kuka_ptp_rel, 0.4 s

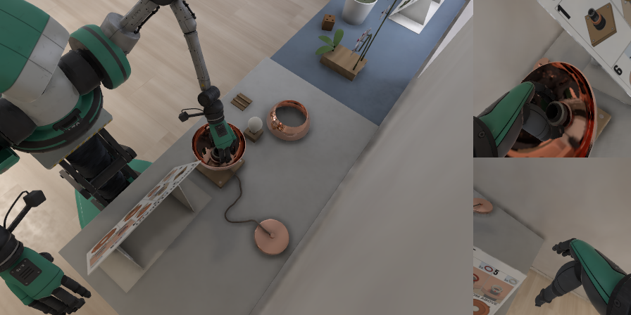R joints 118 66 -77 109 -97 89 -138, 500 -264 375, 1 1 -100, 100 0 1, 96, tips 15 -12 123, 21 106 124, 4 106 125, -13 107 122, -28 104 102. L joints -16 142 -9 123 -16 0 142, 461 291 109, 0 -1 -100, -93 37 -1, 59, tips 15 -10 124, 24 -84 125, 7 -84 126, -10 -40 66, -22 -39 59. Torso joints 240. Base. Camera 790 -115 1100, -24 39 -89, 78 63 6

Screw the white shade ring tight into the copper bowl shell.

R: PTP_REL {A1 -0.13, A2 -0.05, A3 -0.11, A4 0.14, A5 -0.12, A6 -0.09, A7 0.17}
L: PTP_REL {A1 -0.63, A2 3.46, A3 0.15, A4 2.26, A5 22.20, A6 -5.99, A7 -12.96}
L: GRIP(58.4)
SET_torso({t1 1.3})
